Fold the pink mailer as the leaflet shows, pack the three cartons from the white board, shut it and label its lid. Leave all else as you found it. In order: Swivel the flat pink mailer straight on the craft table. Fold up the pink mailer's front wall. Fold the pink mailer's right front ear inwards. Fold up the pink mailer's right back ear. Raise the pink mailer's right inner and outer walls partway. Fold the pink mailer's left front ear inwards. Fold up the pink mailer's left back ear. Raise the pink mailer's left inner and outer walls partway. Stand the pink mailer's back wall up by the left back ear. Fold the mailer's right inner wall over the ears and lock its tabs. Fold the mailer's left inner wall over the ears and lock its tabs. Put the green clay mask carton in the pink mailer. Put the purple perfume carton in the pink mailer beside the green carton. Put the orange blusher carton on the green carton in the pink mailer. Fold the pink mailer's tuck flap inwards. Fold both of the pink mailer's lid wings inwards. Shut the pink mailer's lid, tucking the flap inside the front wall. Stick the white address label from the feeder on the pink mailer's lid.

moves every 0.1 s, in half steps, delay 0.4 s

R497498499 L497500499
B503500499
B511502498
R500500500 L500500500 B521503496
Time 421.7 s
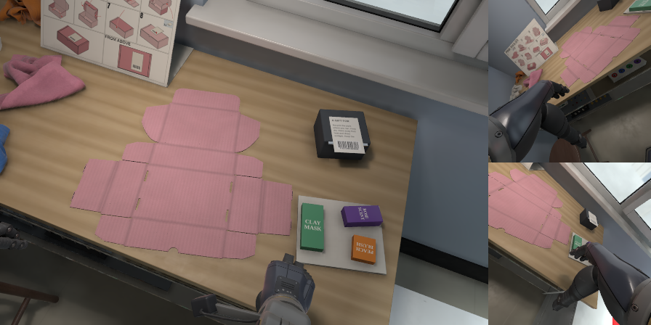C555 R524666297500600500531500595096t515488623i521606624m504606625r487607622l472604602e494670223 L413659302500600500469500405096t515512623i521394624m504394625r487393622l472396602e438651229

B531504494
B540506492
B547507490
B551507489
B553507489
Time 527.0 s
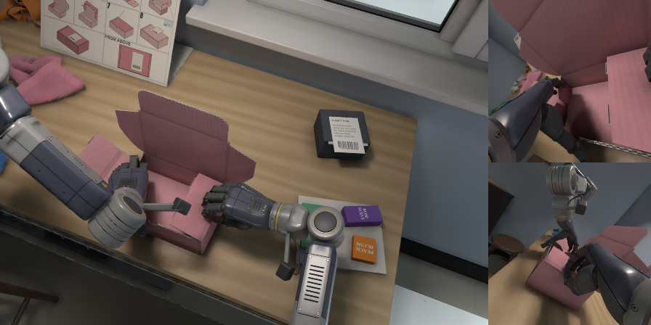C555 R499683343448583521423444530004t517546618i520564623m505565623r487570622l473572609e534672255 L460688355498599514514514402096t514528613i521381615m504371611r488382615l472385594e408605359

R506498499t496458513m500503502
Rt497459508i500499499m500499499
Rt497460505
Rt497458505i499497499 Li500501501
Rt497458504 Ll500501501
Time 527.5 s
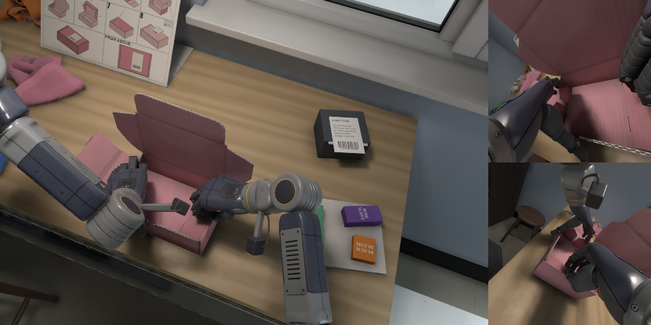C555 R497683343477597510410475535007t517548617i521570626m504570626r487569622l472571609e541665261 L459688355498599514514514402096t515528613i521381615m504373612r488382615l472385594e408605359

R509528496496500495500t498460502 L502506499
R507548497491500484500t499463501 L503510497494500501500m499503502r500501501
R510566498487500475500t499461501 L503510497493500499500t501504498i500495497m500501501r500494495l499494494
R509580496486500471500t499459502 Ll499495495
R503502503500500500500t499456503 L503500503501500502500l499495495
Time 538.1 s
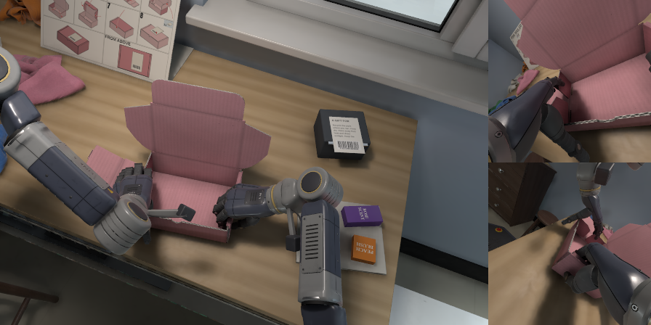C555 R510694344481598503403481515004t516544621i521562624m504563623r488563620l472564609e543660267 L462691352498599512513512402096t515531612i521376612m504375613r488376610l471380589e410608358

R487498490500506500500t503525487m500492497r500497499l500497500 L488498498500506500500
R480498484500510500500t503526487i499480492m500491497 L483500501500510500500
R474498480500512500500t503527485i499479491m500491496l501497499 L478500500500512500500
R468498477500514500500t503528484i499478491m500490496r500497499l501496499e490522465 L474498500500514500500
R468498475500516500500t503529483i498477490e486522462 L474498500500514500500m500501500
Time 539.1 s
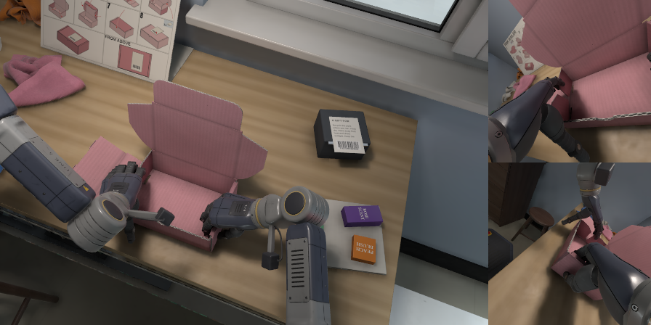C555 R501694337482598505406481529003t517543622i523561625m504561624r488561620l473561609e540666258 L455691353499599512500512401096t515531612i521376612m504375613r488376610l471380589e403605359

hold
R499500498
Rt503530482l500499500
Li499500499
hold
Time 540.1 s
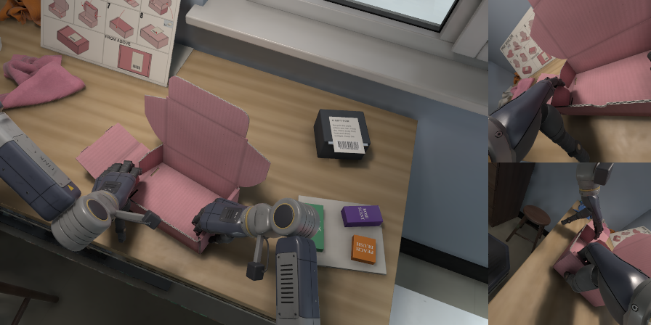C555 R498694335482598507408481534002t516544621i516562625m504561624r488559620l473559609e536670253 L453691353500599513494512401096t515531612i521376612m504376613r488376610l471380589e398603359

Le487518501
Le467546503
R499498498t503529483i503474489r500498500 L499500498m500501500e455564502
Le455574495
L499500498500500500500e455576491
Rt500530483i497476489m500491496r500497499 Le459576485
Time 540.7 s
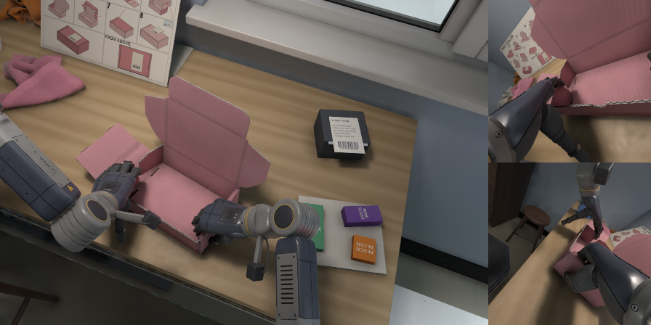C555 R498694335482598507408481535002t516544621i516562625m504561624r488559620l473559609e536670253 L453691353500599513494513401096t515531612i521376612m504375613r488376610l471380589e397605360

Le463578479
Le468574475
L497498499t500497502i500502502m500502502r500502502l501503503e470570471
Rt498531482i494478490l501498499 L495478498t500491506i500510508m500510508r500510508l501510509e479540481
L491452493500502500500t500488507i500511508m500512508r500511508l501511510
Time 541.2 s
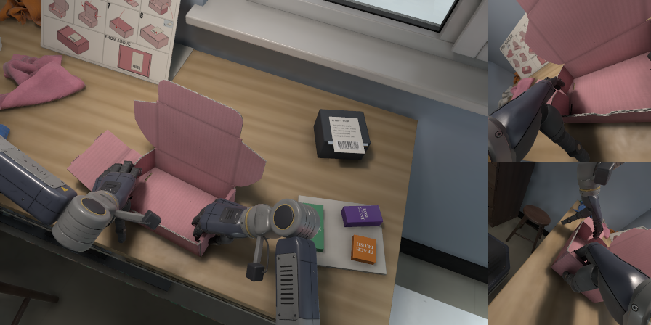C555 R498694335482598507408481535003t518543622i525561625m505560624r487559621l473560609e536670253 L453691353500599512494512401096t515531612i521376612m504376613r488376610l471380589e386624358

L486448497493518499500i501513509m500512508r500512508l501511509
R499500498500496500500 L481458506483540501500t500494503i500514507m500513506r500513506l501510507
R499498498500492500500 L477472512477556501500t500497502i500514505m500512504r500512504l501511507
R501498497500490500500i494477489r501496499l500499500 L476480515474562500500t500496503i500514503m500512502r500512502l500510506e390436460
R502498499501490502500 L478482514474564500500t500494503i500509501m500512500r500512500l500509504e407432459
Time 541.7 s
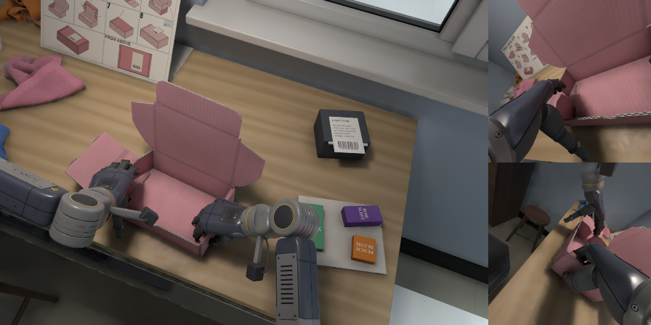C555 R498694335483598507408481535003t519543622i526561625m505560624r487559620l474560609e536670253 L452686352500599512493512401096t515524617i521383618m504384620r488383616l471388597e379637353

R504498498501488502500 L478484516474566500500t500488504i500512500m500512500r500512500l500509504e434442463
R504500498500488500500t497530483i494476489r501495498l501498500 L476484519480564498500t500487503i500511500m500512500r500512500l500512503
R502500499500488500500 L468486522489562494500t500490501i500511500m500512500r500512500l500506501e457468466
R502498499500490500500 L458488524498562490500t500488500i500505500m500506500r500506500l500504500e458486462
R500498500500494500500 L450490526507562486500t500489500i500504500m500505500r500505500l500502499
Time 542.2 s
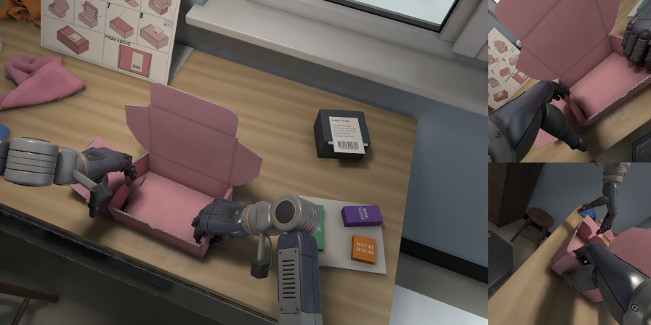C555 R498694335482598506406481528003t519543622i526561625m505560624r488559621l474560609e538669255 L446679355499600491446492416096t515515622i521404626m504402625r488402622l472404607e353621345

R499500498499496498500 L444492526513562484500t500488500i500504500m500503500r500503500
R499504498497498493500 L440494528515566485500t500498500i500502500m500501500l500502500
R499506498495500489500 L439492530515568485500t501484499i500510499m500506499
R497506499495500489500i494476488m500492497l501498499 L438494533514568481500t500496500i500501500m500501500
R497504499496500491500 L435502536510558476500t500496500e505540491
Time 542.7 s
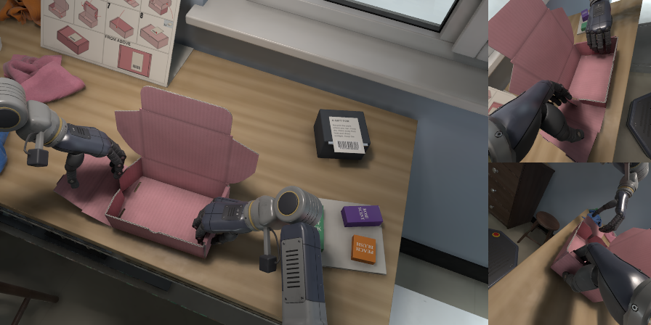C555 R499694335482598504404481519003t519543622i525561625m505560624r488559621l474559609e539667258 L436675361497599485408491462065t515497624i521416626m504416625r488416622l473415609e340616334

R500502500498500494500 L434512543499540468500e512542497
Rt497531482i495476488m500493497r500497499l500501500 L433520548492528460500e522546506
L435526547488522457500e535542520
L448522537490514465500e535530526
L475512517495506483500e519510518
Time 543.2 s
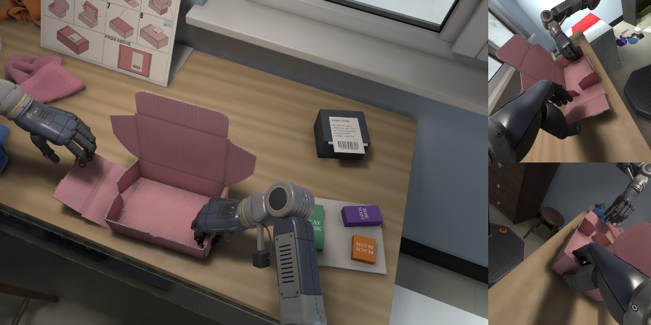C555 R498695335490600500402490519003t518542622i525560625m505559623r488558620l475558609e541665260 L419674371510599496403511520050t516486624i521421625m504420625r488419622l473417609e336629326

R501500497t500530483i501477489r501495498l498501500 Le506498508
hold
hold
hold
L535484481502502504500
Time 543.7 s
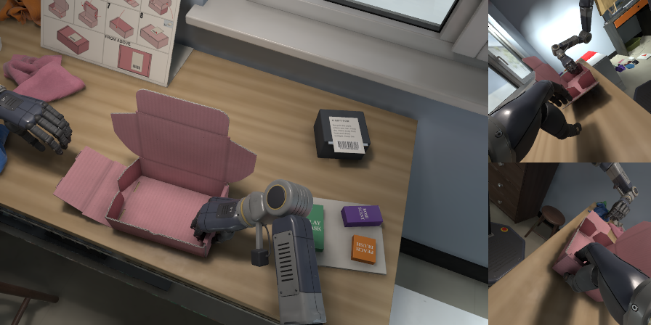C555 R498695335491600500402491519003t515543622i519561625m504560624r488559620l475559609e541665261 L406679381540590484416543534052t515486625i521420626m504420625r488419622l473417609e343639329

L573472462503502507500
L588474456503502507500e501500502
L589482458502502506500e507498510
L590498462e515504515
L591512468e525516518
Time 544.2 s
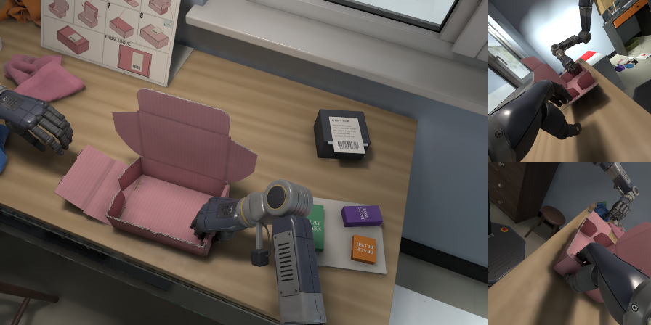C555 R498695335491600500402491519003t514543622i516561624m504560624r488559620l473560609e541665261 L409678379539591484416542535052t515487625i521420626m504420625r488419622l473417609e343638329

L586524472e529520518
L576530474
L560538479
L545544483
L536532487
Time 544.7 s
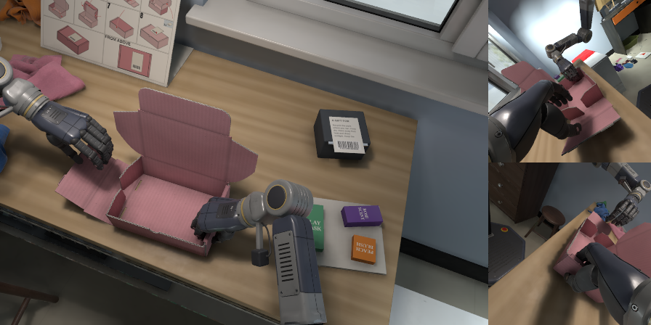C555 R499695335491600500402491519003t514543622i516561624m504560624r488559620l473560609e541665261 L433676369534593485415537536052t515487625i521420626m504420625r488419622l473417609e346640332

L534516488e517506510
L531504487
L524498490
L515498494
hold
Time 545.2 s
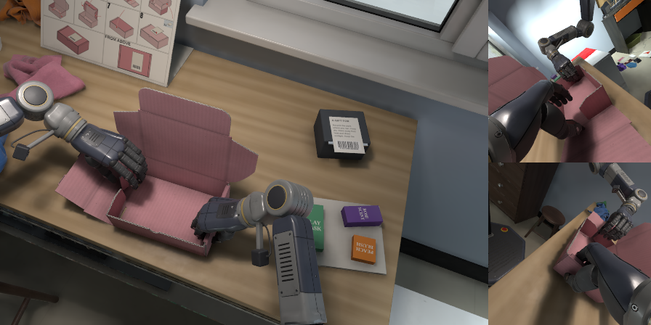C555 R499695335491600500402491519003t514543622i516561624m504560624r488559620l473560609e541665261 L449685364534593485415538536052t515487625i521420626m504419625r488419622l473417609e353646334

Rt503529484i504476489r500496498l500499500
hold
R497498499500502500500t502523489i504480492m500494498r500497499
R490498502501514497500t500508497i502494498m500498499r500499500l500501500
R484496504504524494500t500499500i499501500m500501500r500501500l500502500
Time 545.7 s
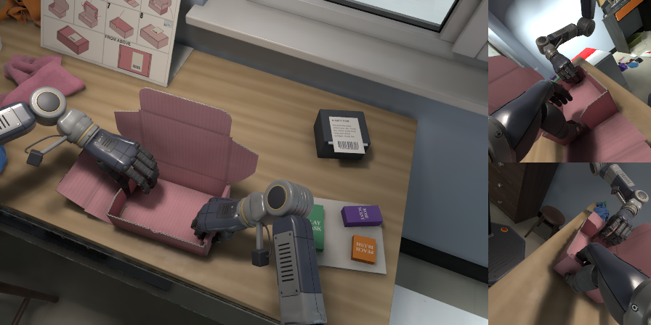C555 R499695335491600500402491519003t514543622i516561624m504560624r488559620l473560609e541665261 L454686363535593485415538536052t515487625i521420626m504419625r488419622l473417609e355646336

R486496502501518493500t499498500i497502500m500502500r500502500l500503500
R490498502499506494500t500498500i498503500m500503500r501503500l500504500
R496498500499500494500t500497500i499504500m500504500r501504500l500505500
R499498498499500494500t501490500i501504500r500505500l500506500
R499500498t501489501i502501500m500502501r499504501
R499500498i504500500r499502501
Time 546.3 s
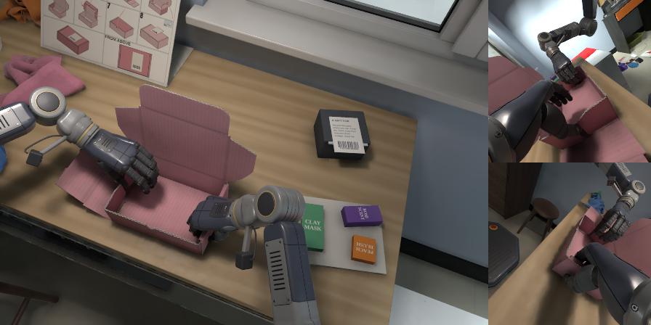C555 R496695336496600501405495531008t514539623i516563625m504562624r488561621l473562609e539667259 L454686362535593485415538536052t515487625i521420626m504419625r488419622l473417609e355646336

hold
Ri503500501
R499496498
R495476504499504498500e513486514
R494454511499508498500e518476527
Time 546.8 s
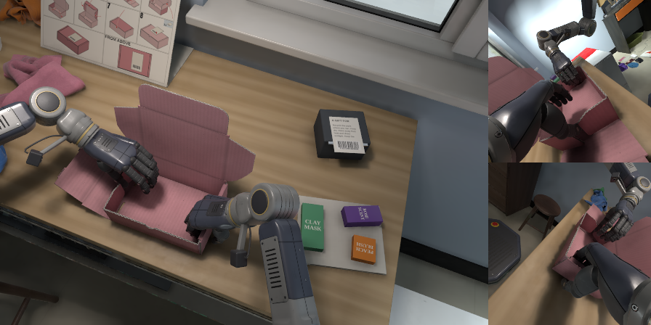C555 R496695336499600501405499531022t515529624i519566625m504566625r488567622l472568609e540666260 L454686363535593485415538536052t515487625i521420626m504419625r488419622l473417609e355646336

R500440515499506498500l500501501
R507436517
R516448517
R523466514
R523488508
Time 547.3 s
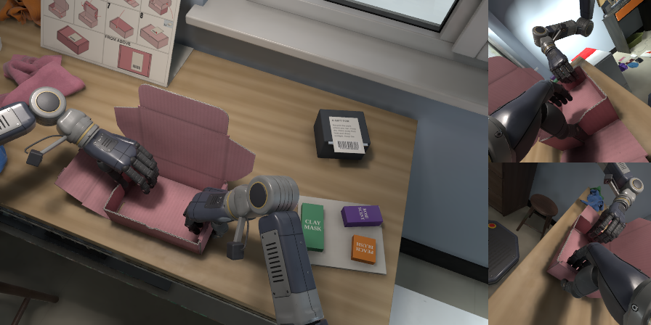C555 R495688338500600500406500534023t515528624i521566626m504566625r488566622l472568609e542663263 L454686363535593485415538536052t515487625i521420626m504419625r488419622l473417609e355647336

R518506501
R511516500
R504520498
R501520497i500501500m500501501
R501522497i500501500
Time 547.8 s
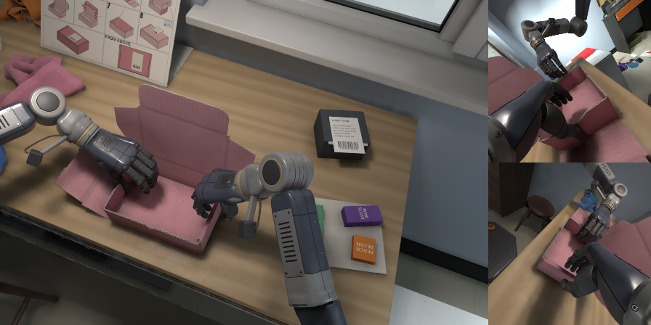C555 R500679342500600500406500535023t515528624i521566626m504566625r488566622l472569610e545657269 L454686363535593485415538536052t515487625i521420626m504419625r488419622l473417609e355646336

Ri500502500m500503502
Rm500505503
Ri500504501m500506504
hold
Rm500507505
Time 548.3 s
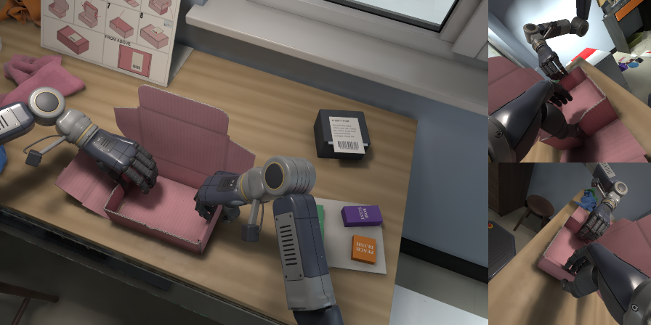C555 R500681342499600501406499535021t515528624i521564625m504563623r488566622l472569610e545658267 L454686362535593485415538536052t515487625i521420626m504419625r488419622l473417609e355646336

Ri500502500m500508505
Ri500499500m500509506 L500494500
Rm500510507 L500468500
Rm499511507 L496442500e489472509
Rm499512507 L472442505501498502500e475466502
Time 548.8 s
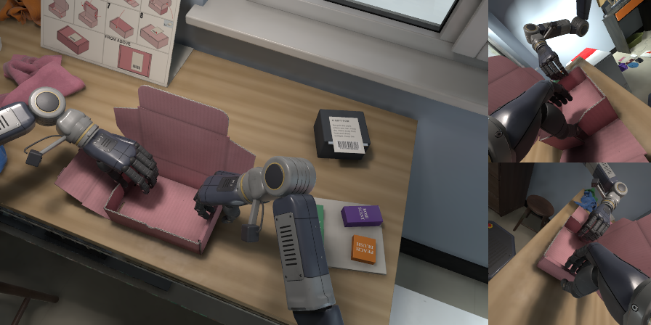C555 R500681342499600502406498535023t515528624i521568626m504563622r488566622l472569610e545658267 L454686362535593485415538536052t515487625i521420626m504419625r488419622l473417609e355647336

L441454514e463472485
R503520497m499513507 L415470521501496502500e457482470
Rm499514507 L398484526502494504500e454486463
L393492528e458488463
Rm499515507 L393496530498496501500e467488468
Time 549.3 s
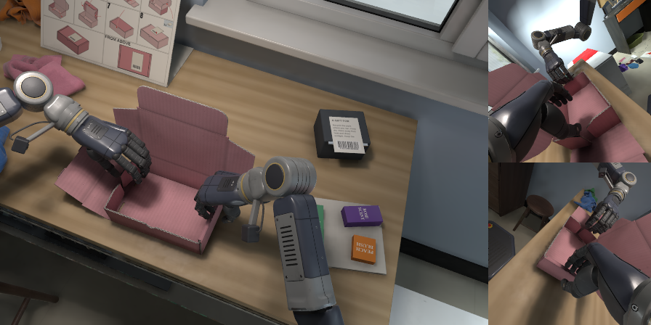C555 R501681342499600502406498535022t515528624i521567626m504563624r488566622l472569610e545658267 L450675364534593486414537536052t515487625i521420626m504419625r488419622l473417609e352642337

Rm499516507 L399506532497498499500e476492473
Rm499516506 L403516533498500494500e488502483
Rm499517506 L411528531497500493500e497506493
Rm499517506 L425540528497500493500
Rm499517506 L453556518496500491500
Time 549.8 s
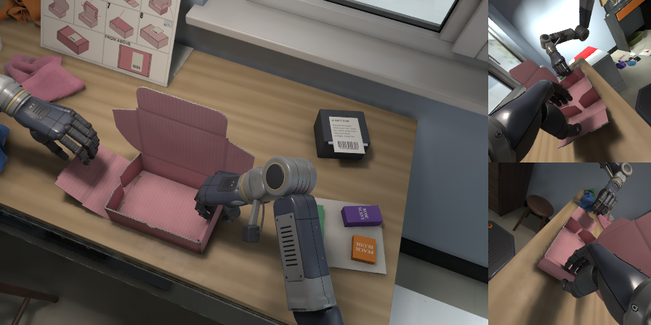C555 R501681342499600502406498535023t515528624i521567626m504564624r488566622l472569610e545658267 L421672371534593488412536532052t515487625i521420626m504419625r488419622l473417609e341638327

Rm499518506 L482566508496500491500
L506560499498500494500
Rm499519506 L521546493498502496500e514518503
L536528487498500496500
L547510482498500494500
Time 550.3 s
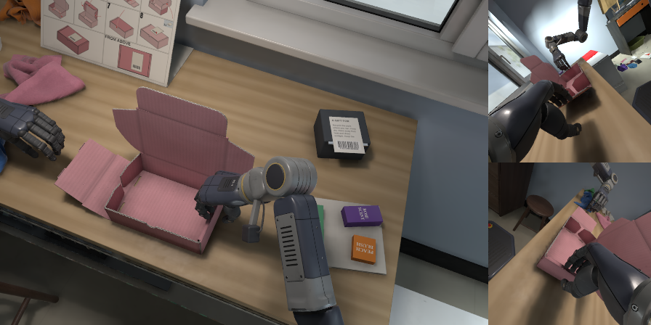C555 R501681342499600502406498535023t515528624i521567626m504565625r488566622l472569610e545658267 L402683378542589485416545530052t515487625i521420626m504419625r488419622l473417609e341641325

Rm499519506 L545488483496500491500
Ri500499499 L539468485495500487500
Rm499519506 L539464485496500484500e502508495
L543468484496500484500e505510496
Rm498520506 L547476482493500483500e511516495
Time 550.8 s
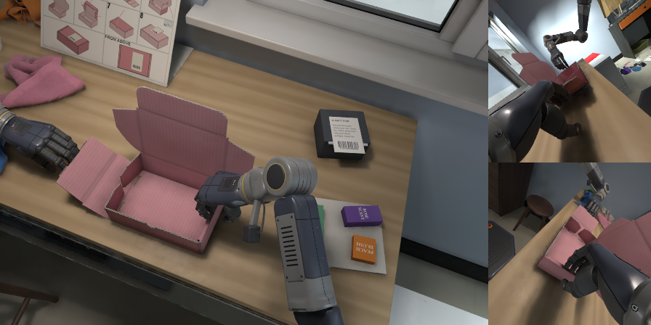C555 R501681342499600502406498535023t515528624i521567626m504565625r488566622l472569610e545658267 L410691375547586482419550530052t515487625i521420626m504420625r488419622l473417609e345648325

Ri500500501 L548482484493500483500e513520495
L530490489
L511496495498500496500
hold
hold
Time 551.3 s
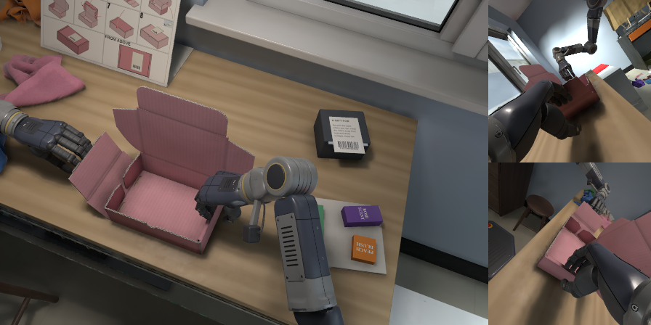C555 R501681342499600502406498535023t515528624i521566625m504566625r488566622l472569610e545658267 L422683371559577478427563527052t515487625i521420626m504420625r488419622l473417609e346651323

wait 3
Ri500500499m499520506 L503502501
hold
hold
L500500500m501500500
hold
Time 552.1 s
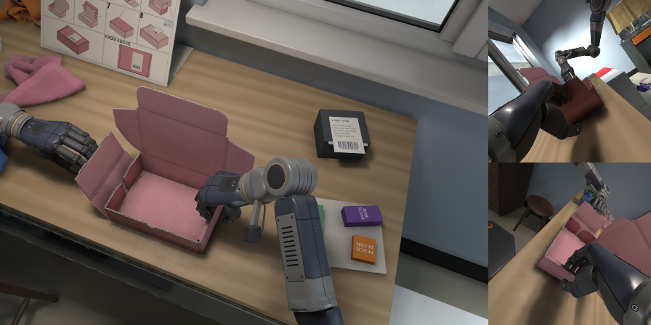C555 R501681342499600502406498535023t515528624i521566626m504566625r488566622l472569610e545658267 L425682370562575477429566526052t515487625i521420626m504420625r488419622l473417609e348653323

Ri500500501 L510498498498500496500
L529496492496500486500
L547494487493500479500
L558494482489500474500m499499500e531532496
Rm498520506 L560496479490500476500e530530494
L558500478496500486500e524524494
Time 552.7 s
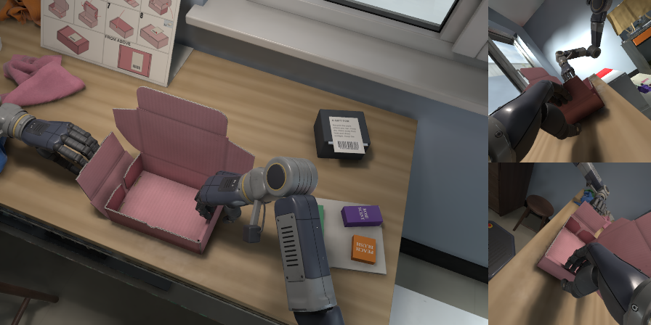C555 R501681342499600502406498535023t515528624i521566625m504566625r488566622l472569610e545658267 L427682370564573476431568525052t515487625i521420626m505420625r488419622l473417609e348654323

L540500483499500494500e514514496
L518500492i500498500
Ri500500499
hold
Rm498521506 Li501497500
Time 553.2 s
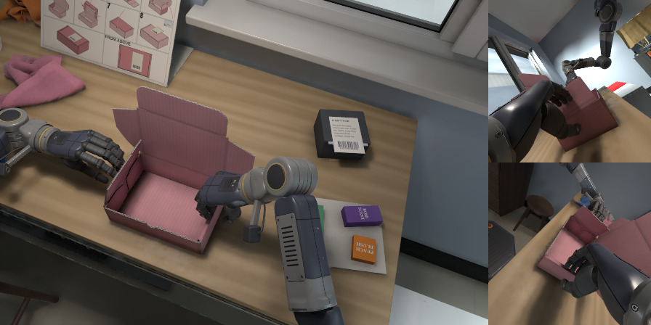C555 R501681342499600502406498535023t515528624i521566626m504566625r488566622l472569610e545658267 L442680364576559472445581521051t515487625i521421625m504419625r488419622l473417609e355661321

L507500497501500506500
L519498494503500512500
Ri500500501 L527498491508500518500
Rm499521506 L528500488512500528500i500498500
L524504490514500538500i499500500
L521508493517500545500i499501500e476446536
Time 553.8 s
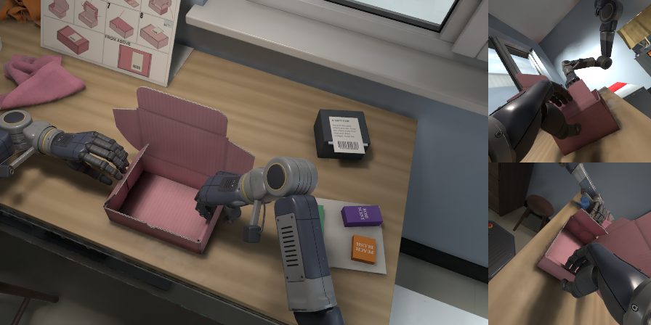C555 R501681342499600502406498535023t515528624i521566625m504566625r488566622l472569610e545658267 L443680364575560472444580520052t515487625i521420625m504420625r488419622l473417609e356662321

L519510494519500550500m500497501e479432548
L517514493521500554500i500501500e489424557
L511516495519500550500m500498501e500424556
L506518498516498543500
Ri500500499 L502516499510498528500
